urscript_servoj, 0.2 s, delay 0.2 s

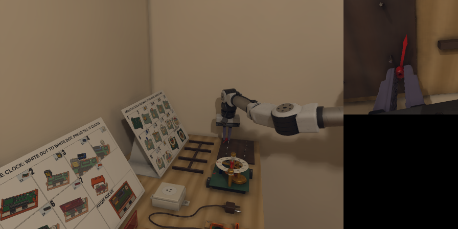R joints 2 74 72 50 -69 -85 23, 859 -326 838, 5 -13 -99, 95 31 0, 11. Torso joints 666. Base. Camera 570 791 1305, 45 -84 -29, -88 -47 -2
servoj([0.0369, 1.2855, 1.2500, 0.8722, -1.2013, -1.4905, 0.4027])
rq_move(229)
set_torso([0.666])
set_base([0.000, 0.000, 0.0000])

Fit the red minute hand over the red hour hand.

servoj([-0.1231, 1.3034, 1.2697, 1.0831, -1.2674, -1.5865, 0.5386])
rq_move(240)
set_torso([0.665])
